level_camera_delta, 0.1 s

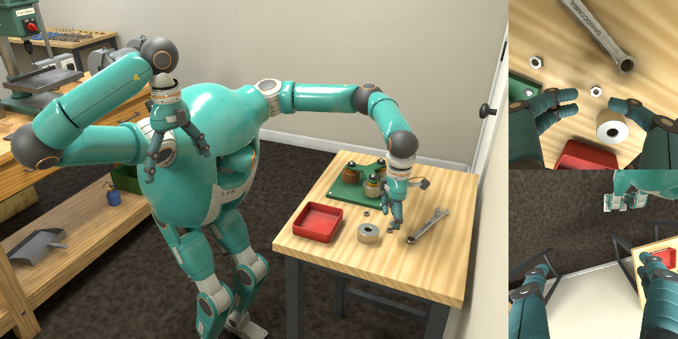R -191 430 789, 0 100 0, 68 0 73, 126, tips 0 -75 146, 12 74 147, -12 74 147. L 341 705 907, 0 100 1, -10 1 -100, 38, tips 0 28 130, 12 -27 132, -12 -27 131. Base. Camera 1591, -3 50 87, 100 5 0

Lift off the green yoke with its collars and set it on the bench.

R500500500 L497484522500522501543t500524515i500474515m500474515
